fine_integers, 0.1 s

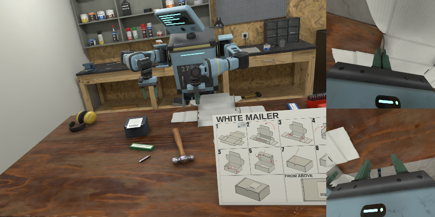R 562 -253 140, -1 1 -100, -1 -100 -1, 60. L 487 27 46, 0 0 -100, -2 100 0, 2. Base. Camera 1992 144 633, -91 -21 -37, -17 97 -15
56226,-25296,14010,-31316,121,192,6016,48653,2715,4572,-392,31392,-49,212,0,0,0

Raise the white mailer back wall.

56232,-25270,14012,-31316,121,192,6016,48649,2714,5175,-383,31387,-62,0,4,13,0
